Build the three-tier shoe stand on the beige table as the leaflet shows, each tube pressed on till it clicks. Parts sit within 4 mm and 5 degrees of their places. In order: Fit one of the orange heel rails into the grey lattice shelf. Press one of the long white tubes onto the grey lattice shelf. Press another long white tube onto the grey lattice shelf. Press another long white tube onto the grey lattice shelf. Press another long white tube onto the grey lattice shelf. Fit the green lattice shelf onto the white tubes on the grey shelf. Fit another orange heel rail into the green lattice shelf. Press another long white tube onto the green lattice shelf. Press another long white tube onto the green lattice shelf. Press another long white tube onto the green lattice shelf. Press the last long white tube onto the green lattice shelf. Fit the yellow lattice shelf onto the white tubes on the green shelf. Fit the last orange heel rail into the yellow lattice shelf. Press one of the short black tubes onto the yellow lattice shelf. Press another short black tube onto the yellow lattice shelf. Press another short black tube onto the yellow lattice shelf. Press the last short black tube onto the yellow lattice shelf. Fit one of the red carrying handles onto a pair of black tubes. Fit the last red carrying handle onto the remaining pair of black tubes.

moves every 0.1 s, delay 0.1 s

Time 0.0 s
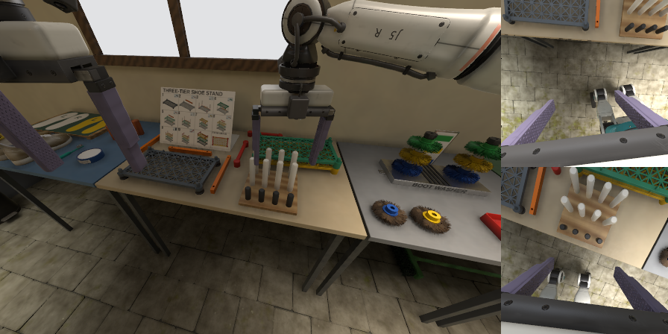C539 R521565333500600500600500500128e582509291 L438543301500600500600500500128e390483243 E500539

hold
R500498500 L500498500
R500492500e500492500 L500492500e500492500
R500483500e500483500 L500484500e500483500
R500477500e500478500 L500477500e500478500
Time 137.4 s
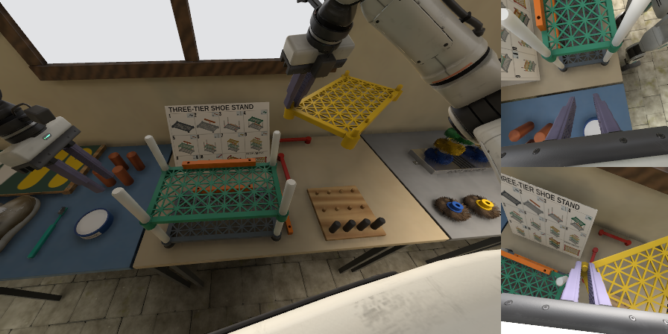C547 R526557358486591540593497537014e597531308 L398594319526596502507500400038e378551247 E485547

R486500457499481499500e509501495
R488500458500481499500e508501495
R491500459500482499500e507500495
R493499460500482499500e507500495
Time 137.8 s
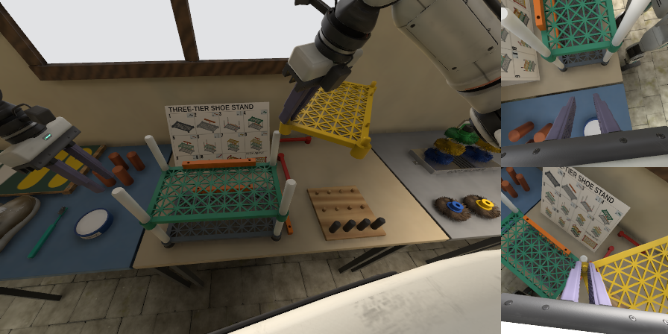C547 R521557341477591535580497559014e601532306 L398595319526596502507500400038e378551246 E485547

R494500462500482499500e509500494
R496500464500482499500
R498498466500482499500
R499498467501482499500
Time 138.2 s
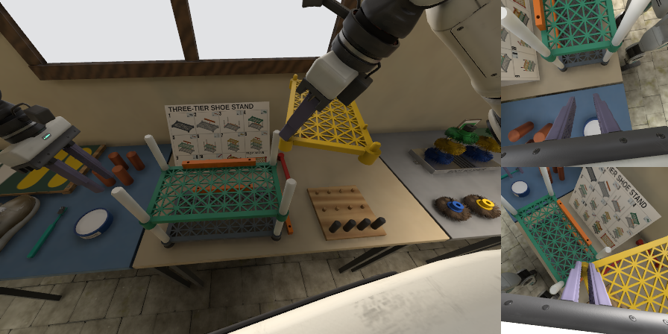C547 R519556323467591525558498582014e606532302 L397594319526596502507500400038e378551246 E485547

R500499469501482499500
R502499472501482499500
R503499474501482499500
R503499475501482499500
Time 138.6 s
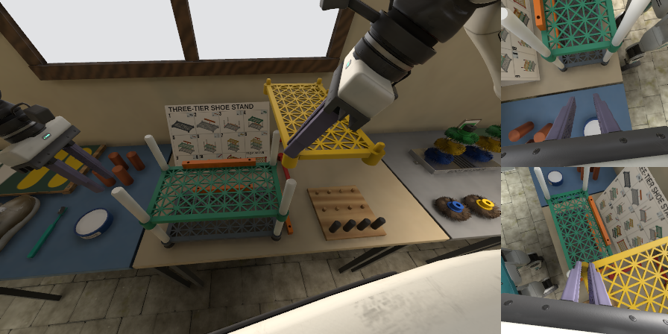C547 R520556311462591517536497593014e609533300 L398594319526596502507500400038e378551246 E485547

R504499478501482500500
R505499480501482500500
R505499482501483499500
R505499485501483499500
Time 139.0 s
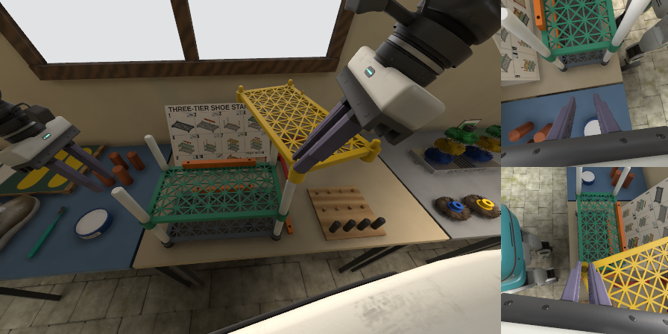C547 R522556300459591504505498600014e612535297 L397594319526596502507500400038e378551247 E485547

R505499487501482500500
R506499489501482500500
R506499491502483500500
R504499493502483500500
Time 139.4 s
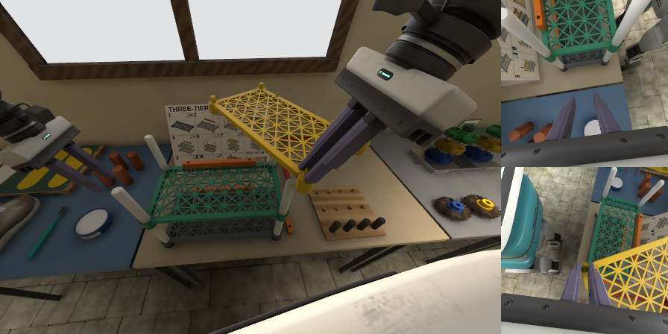C547 R525555295460591493477498597014e613537297 L398594319526596502507500400038e378551246 E485547

R504498495502482500500
R503499497501482500500
R502499500501483501500e493501505
R502498502502483501500
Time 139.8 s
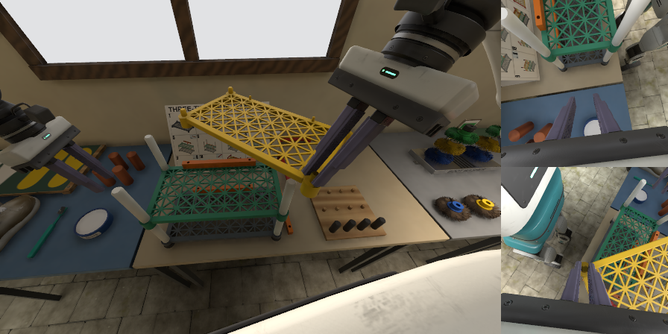C547 R526555293463591482451498587014e611539299 L398594319526596502507500400038e378551246 E485547

R501499503502482501500e491500507
R499499505501482500500e489497509
R497499507501483500500e490492508
R496499509502483501500e491490508
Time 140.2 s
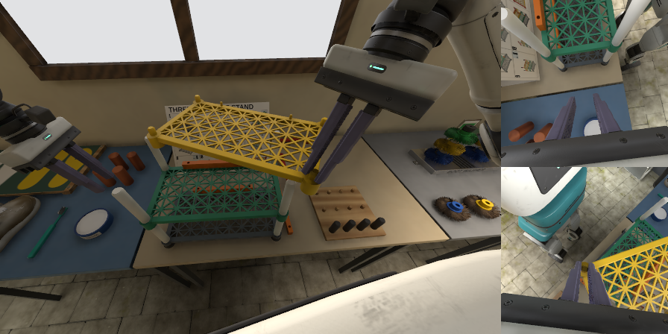C547 R526556295470591472429498570014e606538303 L398595319526596502507500400038e378552246 E485547

R495500510502483502500e489492508
R493501511501484502500e487492509 Le500500500
R492502511501484501500e486490509 Le500500501
R492504510502486501500e488492507
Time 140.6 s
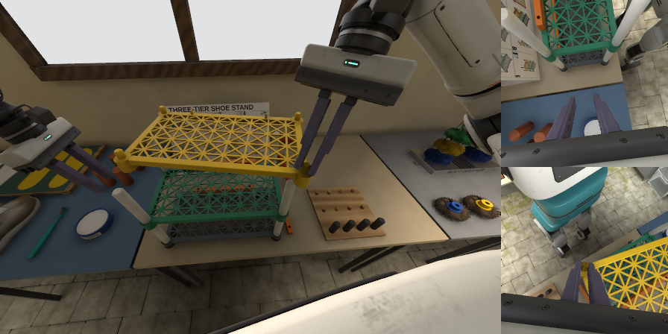C547 R523556300478591465413498549014e599534307 L397595319526597502507500400038e378552246 E485547

R492506509502489502500e491497505
R495506506501493502500e494499503
R498503503e497498501
Re501498499
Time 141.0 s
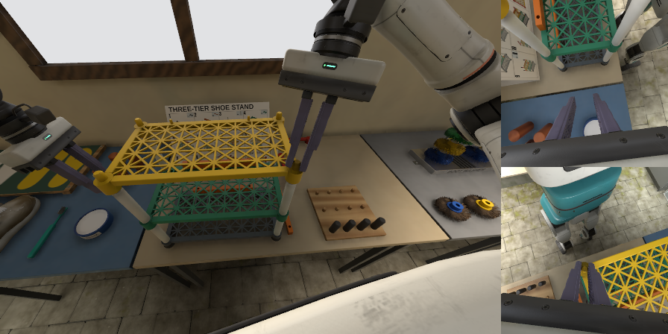C547 R521558303482592464408497538014e596533309 L398595319526597502507500400038e378551246 E485547

hold
R500499500500500502500
hold
hold
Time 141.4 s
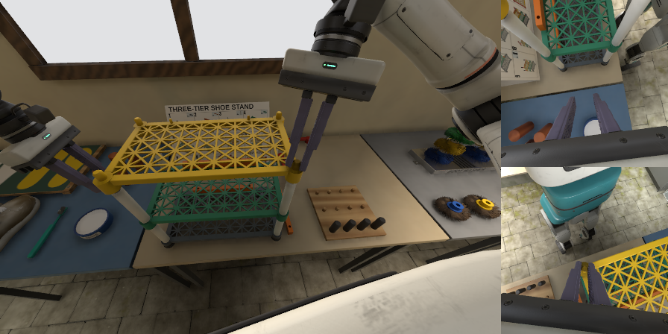C547 R521558303482591464408497538014e596533309 L398594319526596502507500400038e378551246 E485547

hold
hold
hold
R499499501
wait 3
R501504499501500502500
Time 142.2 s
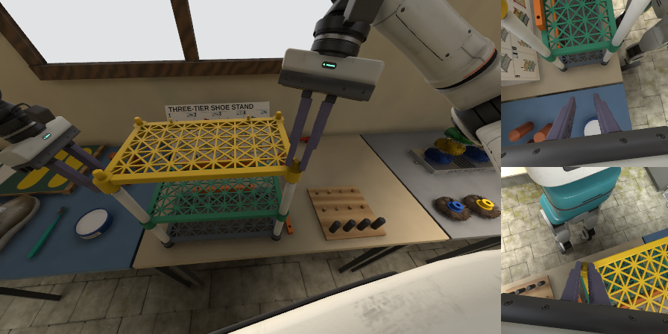C547 R521558303482591464408497538014e596533309 L398594319526596502507500400038e378551246 E485547

R501508499e509500495
R501510499501500502500e508498495
R501511500e507497495
R500511500
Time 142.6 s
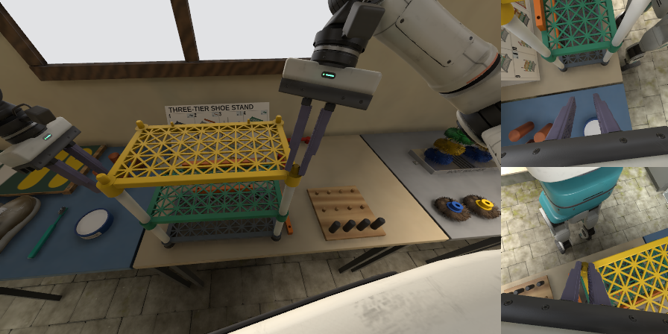C547 R521562303481591464408495538014e599533307 L398595319526596502507500400038e378552246 E485547

R500509500
R500506500
hold
hold
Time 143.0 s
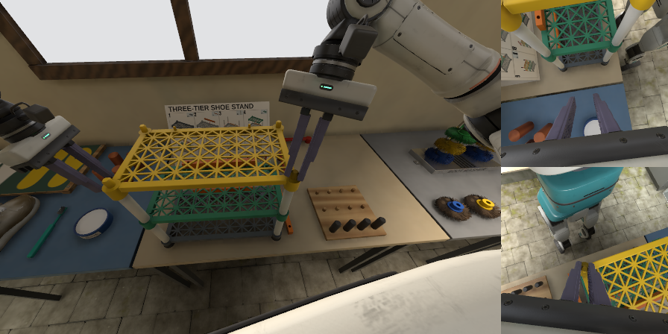C547 R521565303480591464408495538014e600533306 L397594319526596502507500400038e378551247 E485547

R500500500500500500521
hold
hold
hold
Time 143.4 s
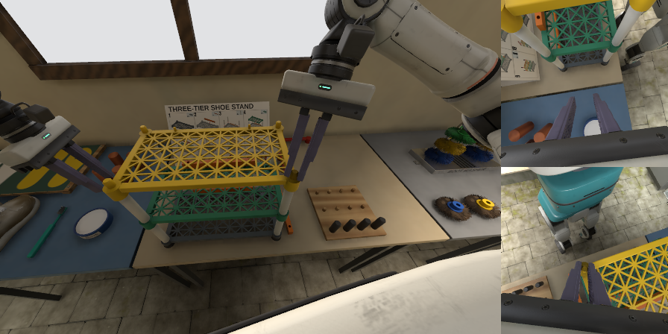C547 R521565303481591464408496538029e600533307 L398594319526596502507500400038e378551247 E485547

hold
hold
hold
R507493507501497501538
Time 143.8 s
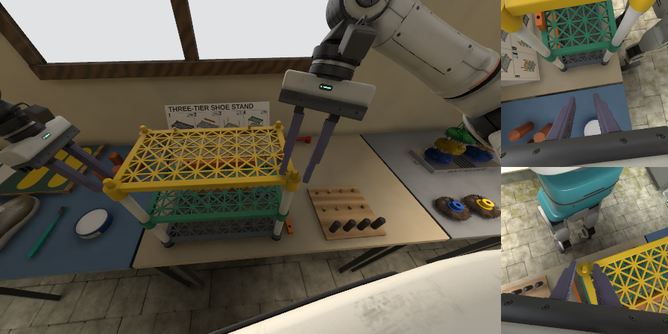C547 R521565303481591464408495538035e600533306 L398594319526596502507500400038e378551247 E485547

R516487515502493501500e504490497
R525489524504489501500e510481492
R531495531505487502500e513480489
R534499535506486503500e513487489
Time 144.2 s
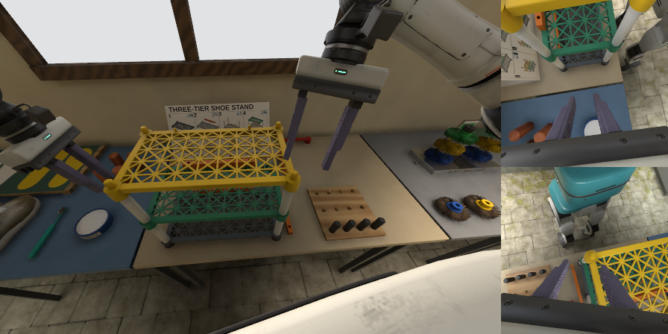C547 R531561313483593466403491524073e604527304 L398595319526596502507500400038e378551247 E485547

R534503535506485504500e510490491
R529515533505485504500e508501494
R522528529505487503500e506509497
R514538522504490502500
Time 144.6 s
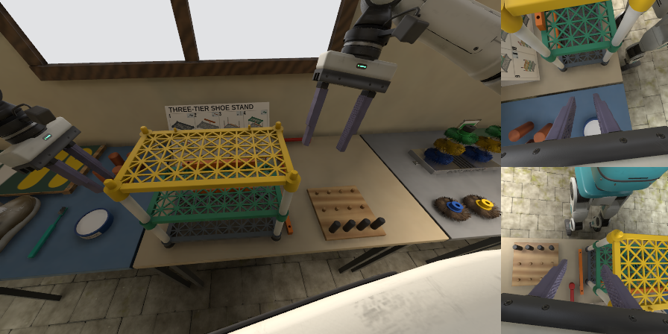C547 R544568327484594470401484502073e608528301 L398595319526596502507500400038e378552246 E485547

R506543516503492502500
R500545512502494501500
R497545509502496501500
R495545506502497501500
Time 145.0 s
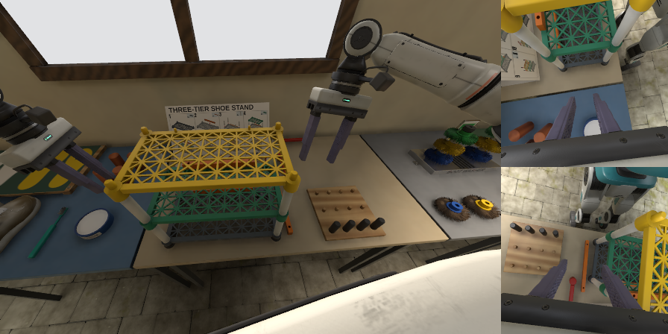C547 R545585333485594470402482492073e608533301 L398595319526596502507500400038e378552246 E485547

R495544504e499512501
R493543503501499501500e497511502
R492542503501499501500e495516503
R492542502501499500500
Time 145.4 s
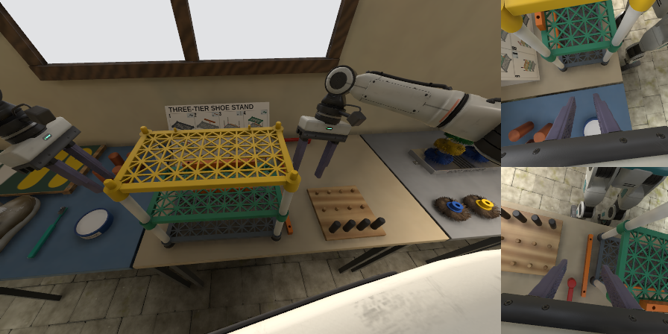C547 R542607335485595471402481489073e606542302 L398595319526596502507500400038e378551246 E485547

R491542502501499500500
R490541501
R491540500
R492536500
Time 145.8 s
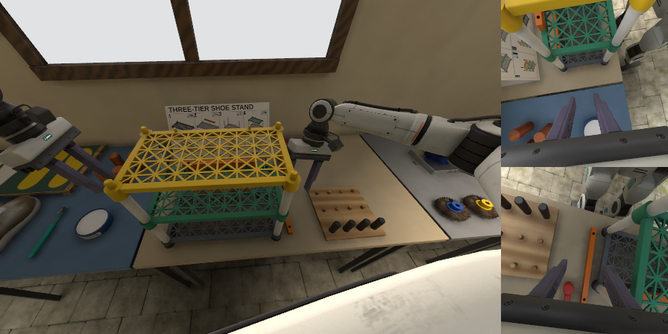C547 R538625335485595471403481488073e602549304 L398595319526597502507500400038e378551246 E485547

R493531500
R496518500
hold
R500499500
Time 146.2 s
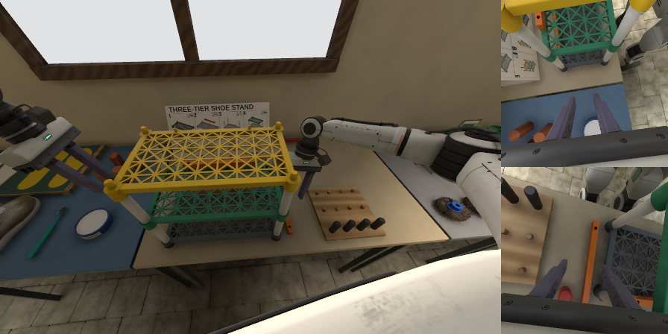C547 R536634335485595472403481488073e600553305 L398595319526596502507500400038e378551246 E485547

hold
R500501500
R500509500
R499517500
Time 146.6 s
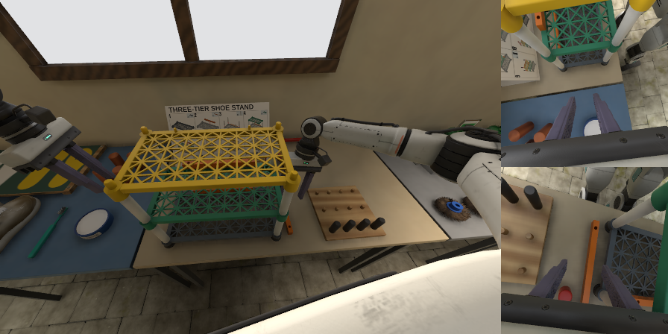C547 R536634335485595472403481488073e600553304 L398595319526596502507500400038e378551246 E485547

R499519500
R500517499
R499510500
R500503500
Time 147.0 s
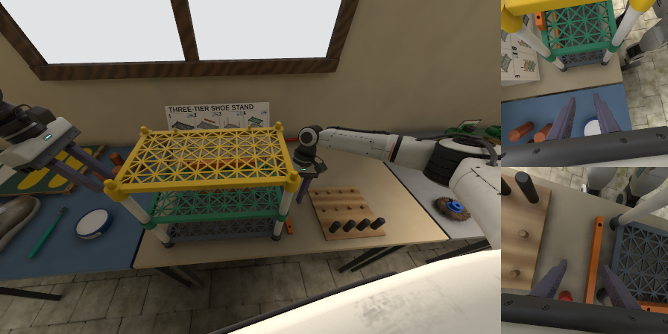C547 R535642335485595472403481488073e598557305 L398595319526596502507500400038e378551246 E485547

hold
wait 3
R500500500500500500460
R500500500500500500460
R500500500500500500460
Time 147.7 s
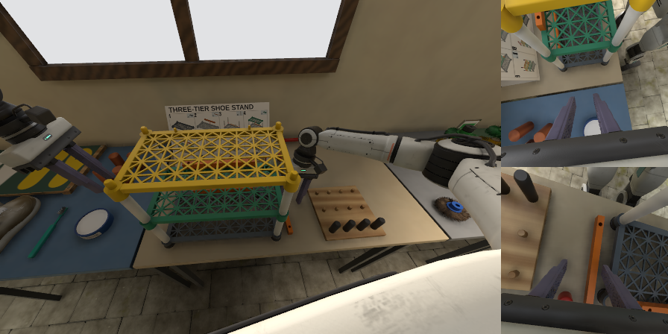C547 R536642335485595472403481488073e598557304 L398595319526596502507500400038e378551246 E485547

hold
R500500500500500500460
R500500500500500500467
hold
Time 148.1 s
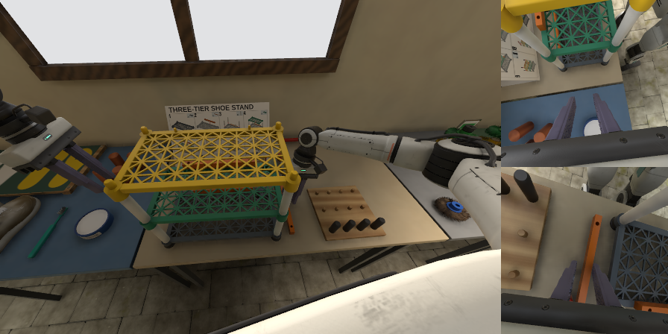C547 R536642335485595472403481488033e598557304 L398595319526596502507500400038e378551246 E485547

hold
hold
hold
R501491500e504492500
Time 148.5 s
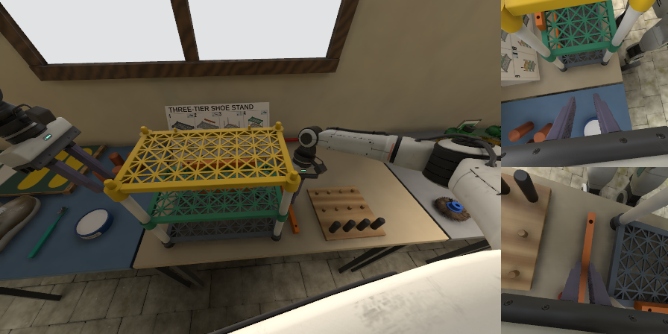C547 R536642335485595472403481488015e598557304 L398595319526596502507500400038e378551246 E485547

R504475500
R508460501
R509451501500501500500
R510448501
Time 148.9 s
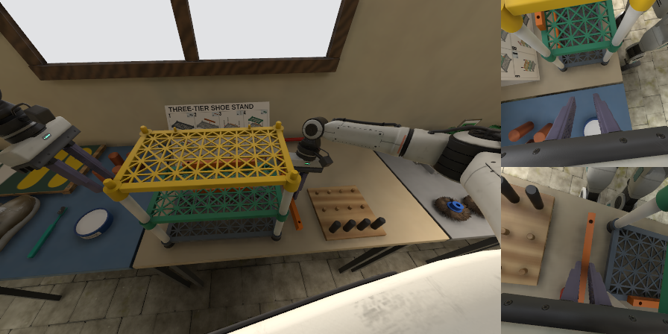C547 R537632335485595472403481488015e602551304 L398594319526596502507500400038e378551246 E485547

R509448501499501500500e510479496
R508448501499502500500e507480497
R508447500e506482497
R506447501500502500500e504480499
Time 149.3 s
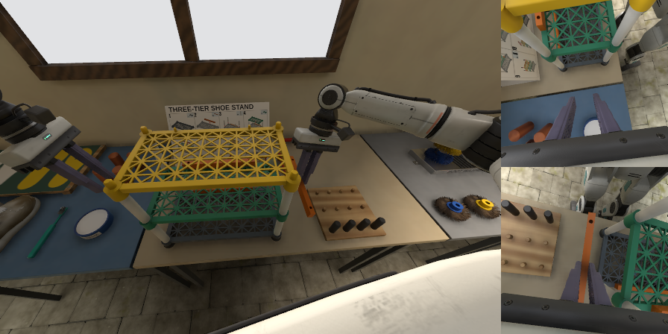C547 R542609335484595473402481490015e607543302 L398595319526596502507500400038e378552246 E485547

R505447502500503499500
R504446501499504499500
R501447502499506500500
R499448502500507499500
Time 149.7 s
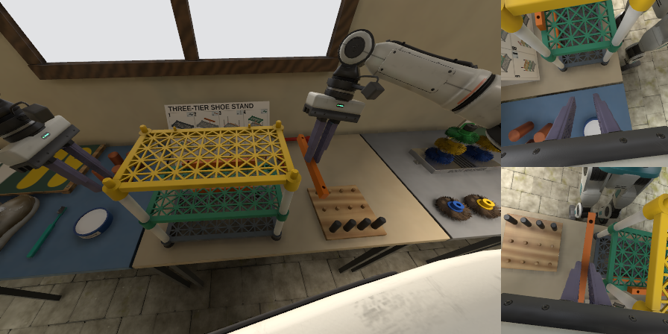C547 R544581336483595474402482496015e607532302 L398594319526596502507500400038e378551247 E485547

R495448503500509498500e491474504
R488451503499512498500e488468504
R482456504499515498500e486468503
R476467505500517498500e484474504
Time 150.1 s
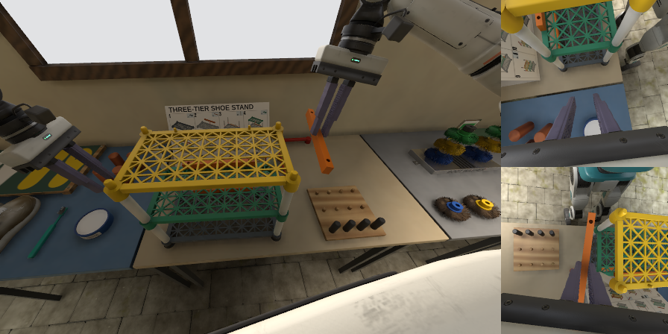C547 R541562337482595476402483509015e603524303 L398595319526596502507500400038e378551247 E485547

R472480505500518498500e484483505
R470491504500518499500e484491507
R468496504499518499500e484493506
R468497504499518499500e483492506
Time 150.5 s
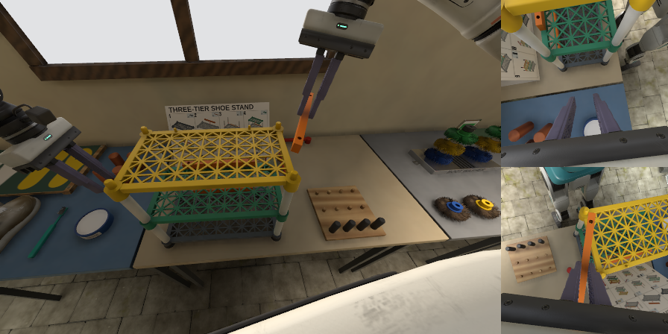C547 R530552339479596481407487535015e596515306 L398595319526597502507500400038e378551246 E485547

R468497504499518498500e482492506
R468497504499518498500e481492506
R469498505499518499500e481492505
R469498505499518499500
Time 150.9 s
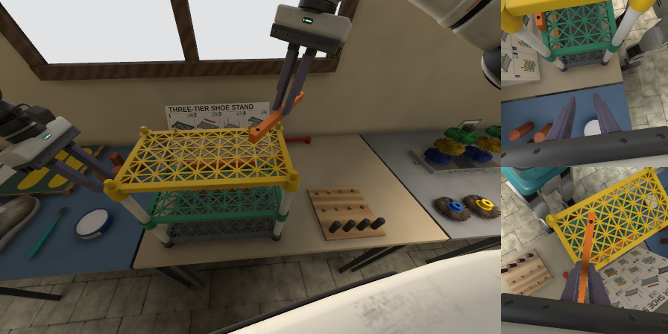C547 R515550340477596485420490560015e587511308 L398595319526597502507500400038e378551246 E485547

R468497504499518499500
R468497504499518499500
R469497504499518499500
R469498504498518499500
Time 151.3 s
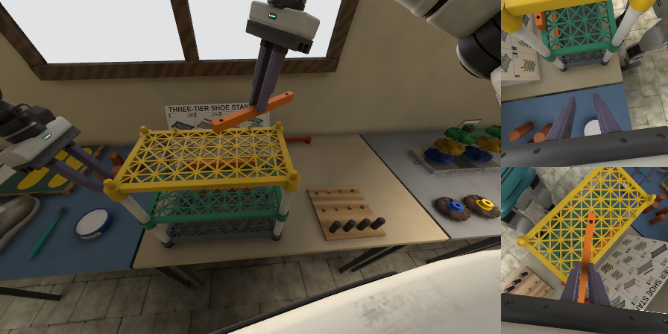C547 R500549343476597491443494582015e575507311 L398594319526597502507500400038e378551246 E485547

R469498504498518499500
R470499504498518499500e475492500
R470501504499518500500
R470504503499517500500
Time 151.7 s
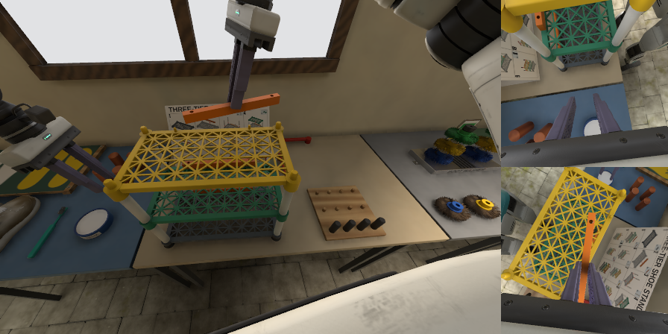C547 R488548344476597494464497593015e566505311 L398595319526597502507500400038e378551246 E485547

R471509503498516500500
R476514503498514500500
R484519503499510500500
R491517502500506501500
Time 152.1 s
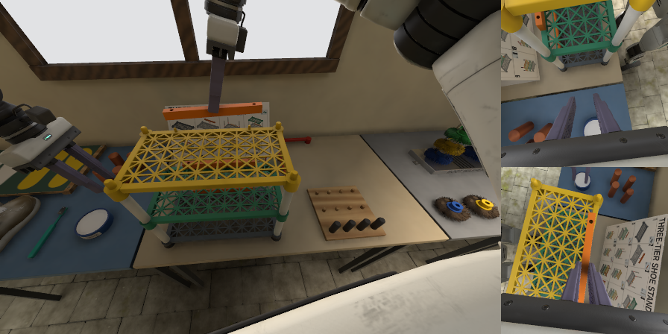C547 R475552345475597497488500599015e556506311 L398595319526597502507500400038e378551246 E485547

R497509500
R500501500
hold
hold
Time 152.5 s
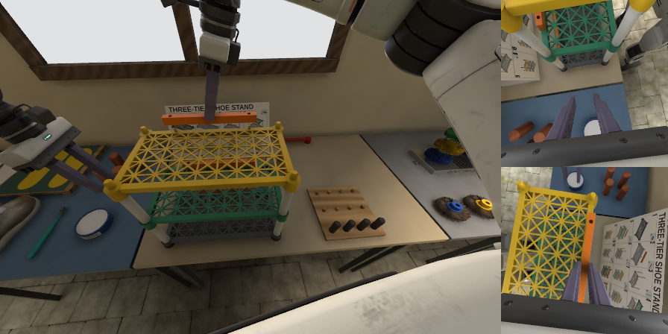C547 R473557346474597499494500600015e555508312 L398595319526596502507500400038e378551246 E485547

R500505499500499500500
R501509498
R501511499
R501510500499500500500
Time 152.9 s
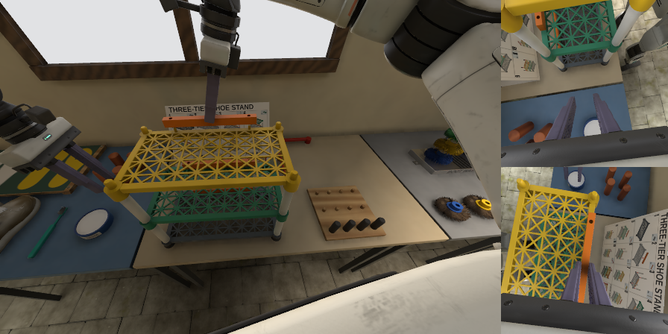C547 R473559345474597499493500600015e556509313 L398595319526596502507500400038e378551246 E485547

R500509500
R500508500
hold
hold
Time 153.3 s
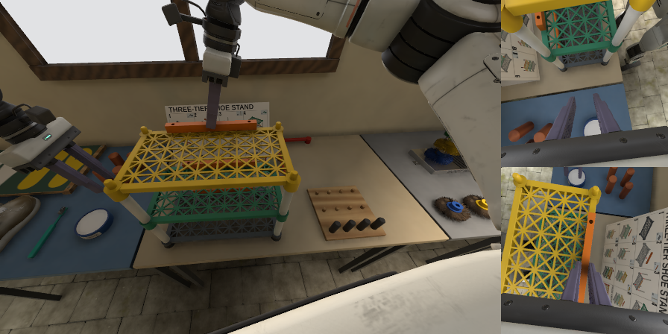C547 R473563345474597498493500600015e557511313 L398595319526596502507500400038e378551246 E485547

hold
R500501500500500500523
R500500500
hold
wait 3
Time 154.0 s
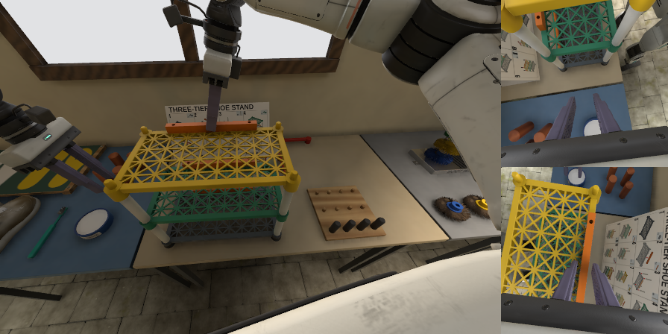C547 R473563345474597498493500600038e557511313 L398595319526596502507500400038e378551246 E485547

hold
hold
R502485499500499500500
R507471497500498501503
R520469491500497503500
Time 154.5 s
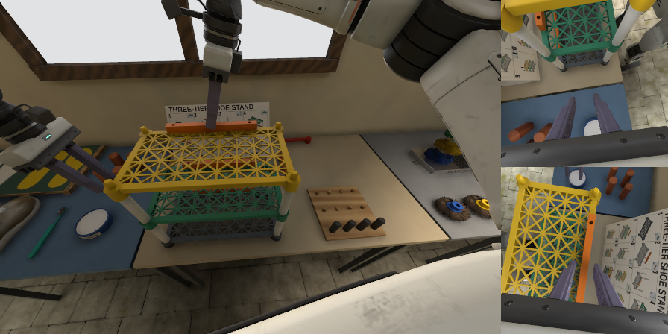C547 R474557345474596497491500600038e558508313 L398595319526596502507500400038e378551246 E485547

R534474486499495504500e540492495
R543485484499493505500e551499493
R545496481499492506500e556508492
R546504480498492506500e556515490
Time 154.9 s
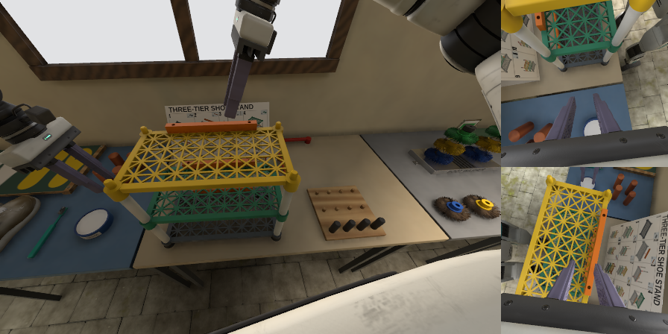C547 R489550339468594495483500599041e572507311 L398595319526596502507500400038e378551247 E485547

R547508480498492506500e552518487
R546511481498492506500e550521483
R546513481498492505500e546522480
R546513480497492505500e543520476
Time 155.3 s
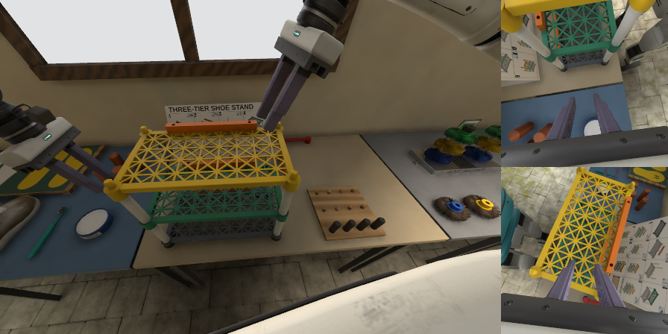C547 R512554329459590488470499596041e602517302 L398595319526596502507500400038e378551246 E485547

R546513480497492505500
R546513481497492505500
R546514480497492505500
R544515481497492505500
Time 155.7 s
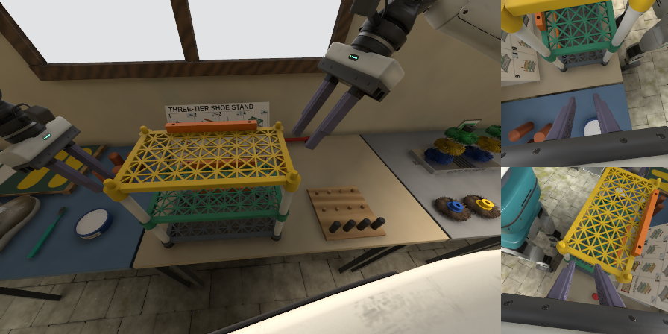C547 R530559322454586480461500592041e615524293 L398594319526596502507500400038e378551246 E485547

R543518481497492505500
R540523483497493504500
R537528484497494503500
R532533487498495503500
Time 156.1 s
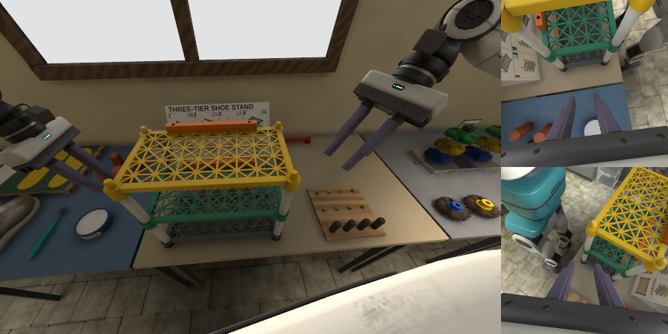C547 R551570313449581471450500587041e629533275 L398594319526596502507500400038e378551246 E485547

R528536488498495503500
R524539490498496502500
R520541493499497501500
R516542494499497501500
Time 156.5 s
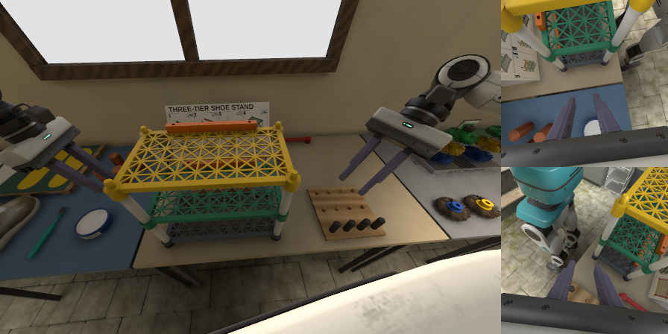C547 R561584309448578466445500584041e633536268 L398594319526596502507500400038e378551246 E485547

R513542495499498501500
R510543496
R507543497500499500500
R505543498
